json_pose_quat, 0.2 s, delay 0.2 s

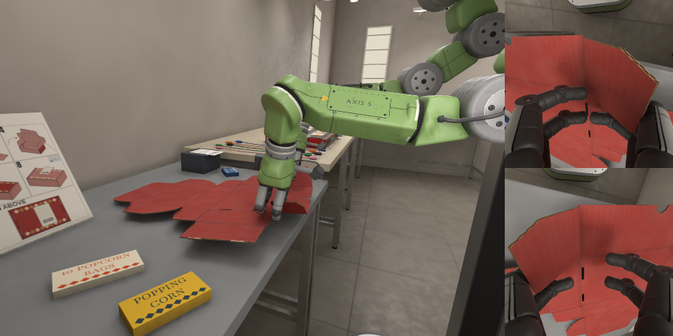R 446 -110 51, 13 29 -95, -4 96 29, 48, tips 18 -35 134, 18 29 131, -18 29 131, -18 -29 131. L 448 121 49, 14 -29 -95, 5 96 -29, 11, tips 18 18 128, 18 -9 125, -18 -9 125, -18 9 125. Base. Camera 344 706 300, 24 -94 -25, -97 -25 2
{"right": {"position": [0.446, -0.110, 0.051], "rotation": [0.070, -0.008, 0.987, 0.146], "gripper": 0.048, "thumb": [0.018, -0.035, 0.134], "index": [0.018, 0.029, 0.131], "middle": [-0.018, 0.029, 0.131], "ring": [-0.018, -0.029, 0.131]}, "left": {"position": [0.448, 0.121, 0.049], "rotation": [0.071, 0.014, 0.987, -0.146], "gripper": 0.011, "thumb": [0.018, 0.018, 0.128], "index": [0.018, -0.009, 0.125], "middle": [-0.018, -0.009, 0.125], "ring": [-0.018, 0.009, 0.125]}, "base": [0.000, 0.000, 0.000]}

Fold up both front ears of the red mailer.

{"right": {"position": [0.446, -0.067, 0.047], "rotation": [0.069, -0.009, 0.982, 0.176], "gripper": 0.008, "thumb": [0.018, -0.021, 0.128], "index": [0.018, 0.015, 0.125], "middle": [-0.018, 0.015, 0.125], "ring": [-0.018, -0.015, 0.125]}, "left": {"position": [0.448, 0.079, 0.045], "rotation": [0.069, 0.015, 0.981, -0.179], "gripper": 0.037, "thumb": [0.018, 0.028, 0.131], "index": [0.018, -0.026, 0.131], "middle": [-0.018, -0.027, 0.131], "ring": [-0.018, 0.027, 0.131]}}
